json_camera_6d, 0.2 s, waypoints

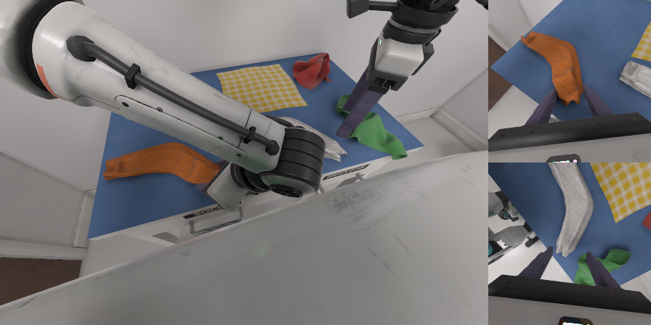R 241 -103 390, 0 53 85, 44 -76 48, 84. L -77 33 404, -50 13 85, 56 -70 44, 68. Base. Head -19 58. Camera 1138, 0 -53 -85
{"right": {"position": [0.241, -0.103, 0.390], "rotation": [-0.898, -0.376, 0.230, 0.440, -0.760, 0.477], "gripper": 0.084}, "left": {"position": [-0.077, 0.033, 0.404], "rotation": [-0.655, -0.701, -0.283, 0.563, -0.702, 0.437], "gripper": 0.068}, "base": [0.000, 0.000, 0.000], "head": [-0.327, 1.014]}

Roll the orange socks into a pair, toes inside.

{"right": {"position": [0.240, -0.104, 0.390], "rotation": [-0.898, -0.376, 0.230, 0.440, -0.760, 0.477], "gripper": 0.084}, "left": {"position": [-0.077, 0.033, 0.404], "rotation": [-0.654, -0.702, -0.282, 0.563, -0.701, 0.437], "gripper": 0.065}, "base": [0.000, 0.000, 0.000], "head": [-0.327, 1.014]}
